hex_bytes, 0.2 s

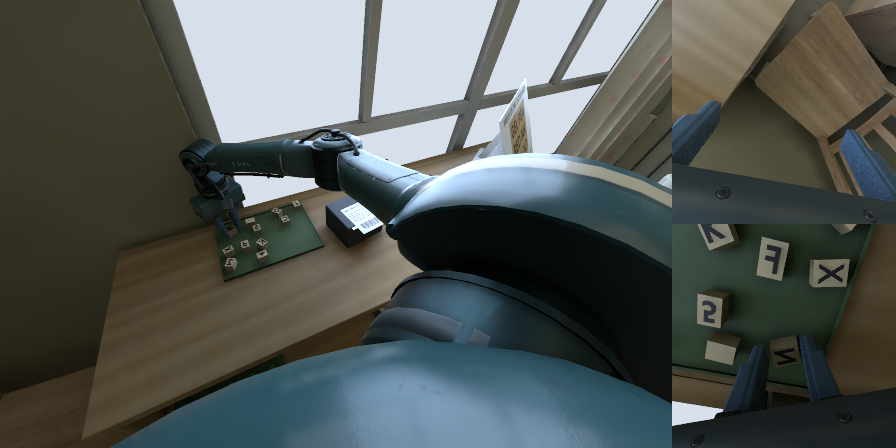R -282 479 467, -1 100 0, -63 -1 -77, 30. L -507 242 124, 0 100 0, -65 0 -76, 110. Base. Head -50 45. Camera 1292, 0 71 71, 100 0 0

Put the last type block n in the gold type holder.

8027FE825800800800BA3800800800800800800000800800800800800
